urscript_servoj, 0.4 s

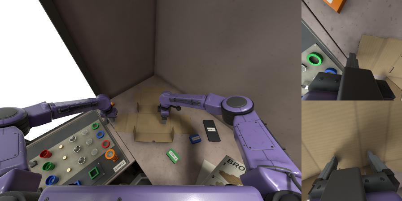R joints 82 18 64 72 -69 -72 -14, 540 -91 16, 0 -1 -100, 100 -3 0, 94. L joints 86 48 61 92 -75 -69 62, 503 265 30, 0 0 -100, -2 -100 0, 0. Torso joints 786. Base. Head 0 52. Camera 126 1 735, 62 0 -79, 0 -100 0
servoj([1.4280, 0.3202, 1.1209, 1.2549, -1.2029, -1.2536, -0.2362]) # right
rq_move(1) # right
servoj([1.5095, 0.8460, 1.0678, 1.6004, -1.3043, -1.1995, 1.0896]) # left
rq_move(255) # left
set_torso([0.786])
set_base([0.000, 0.000, 0.0000])
set_head([0.0012, 0.9074])

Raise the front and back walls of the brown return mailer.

servoj([1.4141, 0.3107, 1.1154, 1.2350, -1.2105, -1.2367, -0.2486]) # right
rq_move(0) # right
servoj([1.5021, 0.8406, 1.0648, 1.5900, -1.3078, -1.1902, 1.0835]) # left
set_base([0.000, 0.000, -0.0001])
